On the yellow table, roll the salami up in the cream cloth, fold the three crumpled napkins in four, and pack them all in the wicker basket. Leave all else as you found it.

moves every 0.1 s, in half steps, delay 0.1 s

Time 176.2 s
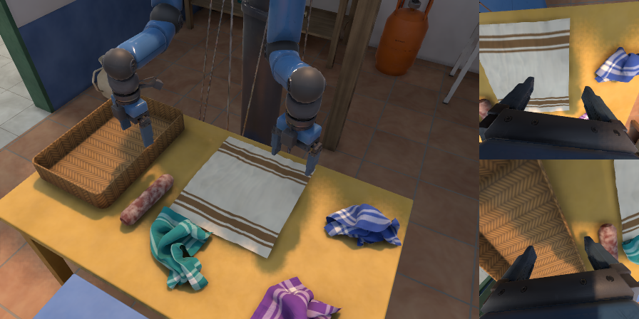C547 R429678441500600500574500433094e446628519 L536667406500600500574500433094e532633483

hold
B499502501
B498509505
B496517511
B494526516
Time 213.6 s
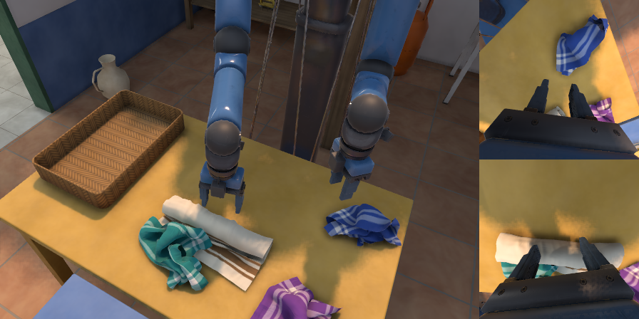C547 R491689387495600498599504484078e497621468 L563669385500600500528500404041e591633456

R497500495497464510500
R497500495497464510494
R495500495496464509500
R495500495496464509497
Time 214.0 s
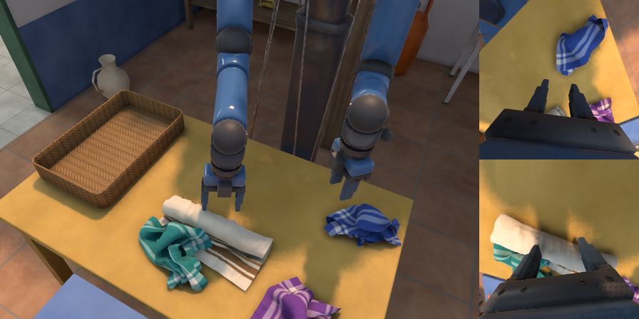C547 R490689386490599493599511512072e498622470 L563669385500600500528500404041e591633456

R497500495497464510500
R498500493497464510500
R496500491496464509500
R496498493496464509496
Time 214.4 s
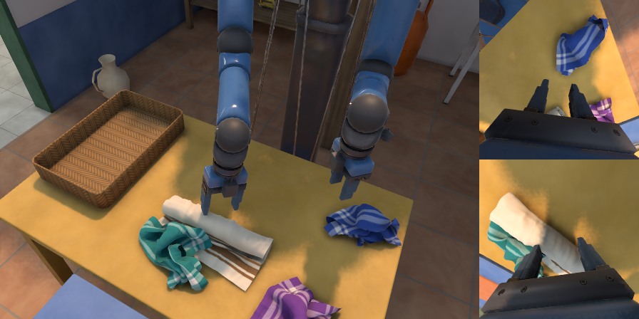C547 R489689384485598487591519538070e499623472 L563669385500600500528500404041e591633456

R496498493496464509500
R498500493497464510500
R498500493497464510500
R498500493496464509496
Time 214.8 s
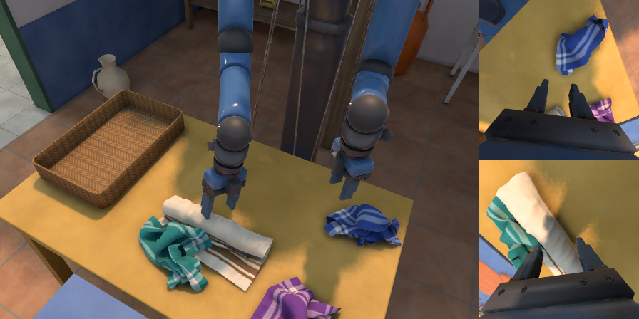C547 R489689383483596480575526561066e499624474 L563669385500600500528500404041e591633456

R498500493496464509500
R499500496497464510500
R499498496496464509500
R499498496496466507500
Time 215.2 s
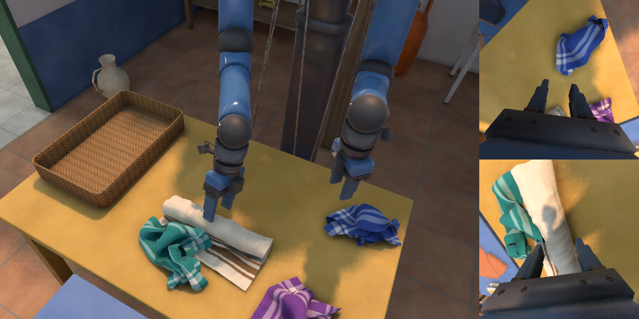C547 R488689381483594472553533578062e499626477 L563669385500600500528500404041e591633456

R499500498499480504500
hold
hold
hold
R499506498500500500497
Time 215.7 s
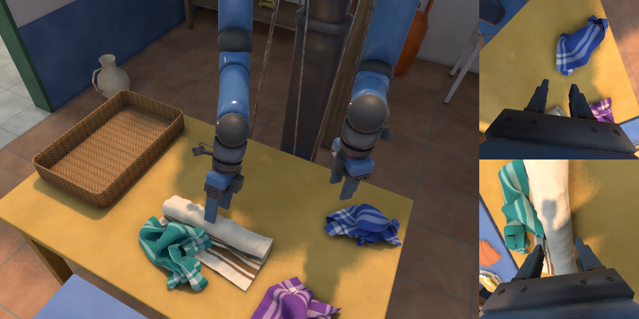C547 R488689381484594470545534583062e499626478 L563669385500600500528500404041e591633456

R497516495
R496524493
R496528493
R494528490
